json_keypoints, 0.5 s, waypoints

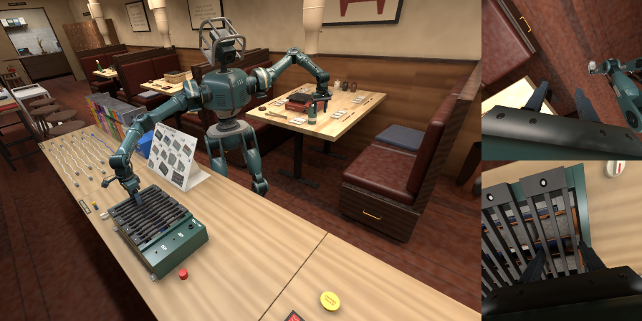R 477 -599 116, 0 0 -100, -88 -47 0, 65. L 223 536 222, -1 1 -100, -26 -97 0, 52. Base. Camera 1440 -334 814, -82 22 -54, 31 95 -9
{"right": {"points": [476.8, -599.4, 236.2, 514.0, -579.6, 116.1, 439.2, -619.2, 116.3]}, "left": {"points": [223.3, 535.5, 341.8, 213.4, 501.3, 221.7, 231.9, 570.9, 222.0]}, "base": [0.0, 0.0, 0.000]}

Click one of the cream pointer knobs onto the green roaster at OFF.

{"right": {"points": [466.9, -602.5, 267.9, 488.7, -590.4, 147.8, 444.6, -614.7, 147.9]}, "left": {"points": [223.3, 535.5, 341.9, 213.3, 501.3, 221.8, 231.9, 570.9, 222.1]}, "base": [0.2, 0.1, 0.000]}
